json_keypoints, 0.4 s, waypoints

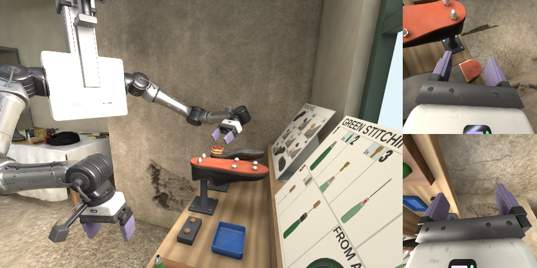R 576 -94 102, 2 15 -99, -79 -61 -10, 94. L 488 415 246, -4 -84 -55, -100 4 1, 67. Base. Camera 1036 -186 456, -73 64 -23, 66 75 0
{"right": {"points": [574.3, -111.8, 220.4, 621.2, -59.7, 107.5, 531.4, -129.0, 95.8]}, "left": {"points": [493.2, 515.5, 311.8, 444.7, 417.1, 246.6, 531.4, 413.4, 245.4]}, "base": [0.0, 0.0, 0.000]}

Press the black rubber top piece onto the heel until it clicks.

{"right": {"points": [574.1, -112.1, 220.3, 620.9, -60.1, 107.4, 531.2, -129.4, 95.8]}, "left": {"points": [488.6, 530.0, 329.9, 487.2, 424.6, 257.9, 565.4, 461.9, 254.1]}, "base": [-0.2, -0.1, 0.000]}
